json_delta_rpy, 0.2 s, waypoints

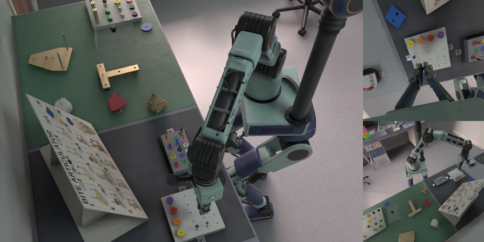R 272 506 96, 0 1 -100, 30 -95 -1, 5. Base. Camera 325 976 1138, 0 -60 -80, -100 1 -1

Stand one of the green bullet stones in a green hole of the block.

{"arm": {"position": {"x": 32.6, "y": -111.7, "z": 33.6}, "rotation": {"roll": -0.3, "pitch": 0.2, "yaw": 0.0}, "grip": 0.00}, "base": {"forward": -0.1, "left": -0.1, "turn_left": 0.0}}
